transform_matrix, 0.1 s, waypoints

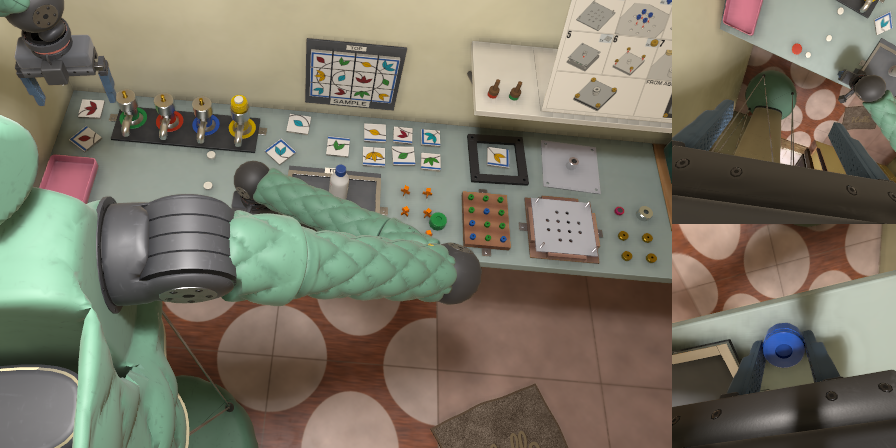R 454 -327 818, 0 0 -100, 17 98 0, 43. L 443 -37 1347, 0 0 -100, 0 -100 0, 110. Camera -303 -366 2200, 47 -10 -88, -11 -99 6
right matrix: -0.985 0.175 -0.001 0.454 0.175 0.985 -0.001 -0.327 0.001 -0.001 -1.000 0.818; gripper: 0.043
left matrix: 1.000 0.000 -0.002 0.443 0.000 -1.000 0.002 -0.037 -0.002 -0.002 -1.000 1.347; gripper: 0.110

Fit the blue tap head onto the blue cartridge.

right matrix: -0.985 0.170 0.001 0.460 0.170 0.985 -0.002 -0.325 -0.002 -0.002 -1.000 0.841; gripper: 0.033
left matrix: 1.000 0.000 -0.001 0.443 0.000 -1.000 0.001 -0.037 -0.001 -0.001 -1.000 1.347
